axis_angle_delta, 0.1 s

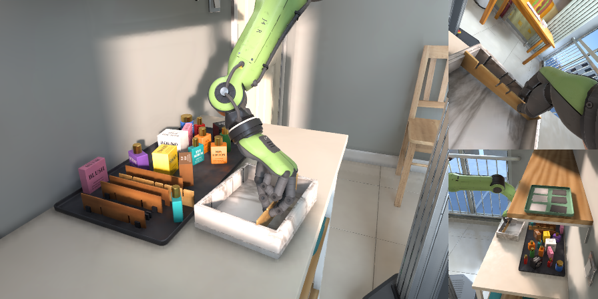R 274 -559 835, 23 -5 -97, 32 95 3, 0, tips 14 39 124, 23 53 125, 6 53 125, -10 43 55. Base. Camera 798 -536 1189, -89 -19 -41, -21 98 -1

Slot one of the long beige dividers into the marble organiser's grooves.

position: 0.0 0.1 -0.4; thumb: 0.1 0.9 -0.3; index: -0.1 -0.3 -0.1; middle: 0.0 -0.5 -0.3; ring: 0.0 0.0 0.0
base: 0.0 0.0 0.0
